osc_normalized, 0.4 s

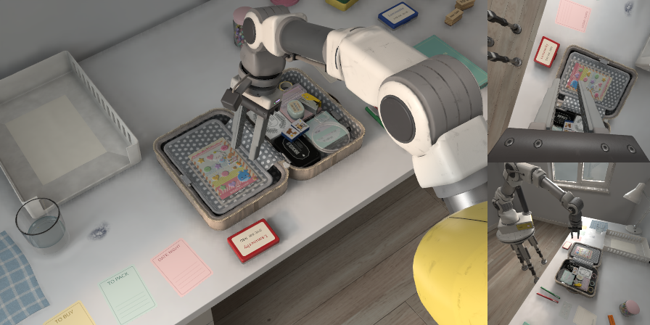R 437 431 174, -19 15 -97, 49 87 4, 30. Camera -240 281 1036, 59 14 -79, 17 -98 -4

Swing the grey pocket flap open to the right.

[0.046, 0.474, -0.337, 0.073, 0.154, -0.322, 0.26]
